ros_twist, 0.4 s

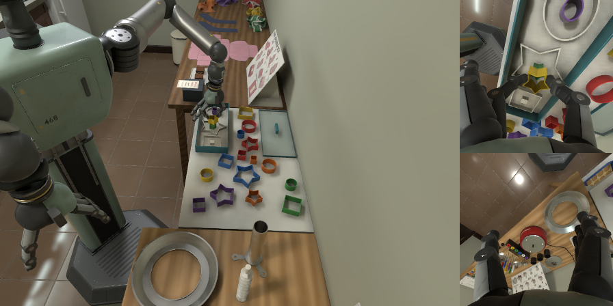R 439 -205 356, 0 0 -100, 0 100 0, 126, tips 0 -75 145, 23 74 147, 0 74 147, -23 74 147. L 163 580 78, -4 -6 -100, 56 83 -8, 27, tips 0 24 145, 23 -94 136, 0 -21 147, -23 -94 136. Base. Camera 860 -241 896, -41 58 -70, 79 61 5

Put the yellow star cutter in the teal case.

right_twist: {linear: {x: 0.000, y: 0.000, z: 0.000}, angular: {x: 0.00, y: 0.00, z: 0.00}}
right_gripper: {position: 0.126}
right_thumb: {thumb_x: 0.000, thumb_y: 0.000, thumb_z: 0.000}
right_index: {index_x: 0.000, index_y: 0.000, index_z: 0.000}
right_middle: {middle_x: 0.000, middle_y: 0.000, middle_z: 0.000}
right_ring: {ring_x: 0.000, ring_y: 0.000, ring_z: 0.000}
left_twist: {linear: {x: -0.001, y: -0.001, z: -0.062}, angular: {x: 0.00, y: 0.00, z: 0.00}}
left_gripper: {position: 0.012}
left_thumb: {thumb_x: 0.000, thumb_y: 0.000, thumb_z: 0.000}
left_index: {index_x: 0.000, index_y: 0.000, index_z: 0.000}
left_middle: {middle_x: 0.000, middle_y: 0.000, middle_z: 0.000}
left_ring: {ring_x: 0.000, ring_y: 0.000, ring_z: 0.000}
cmd_vel: {linear: {x: 0.000, y: 0.000}, angular: {z: 0.000}}
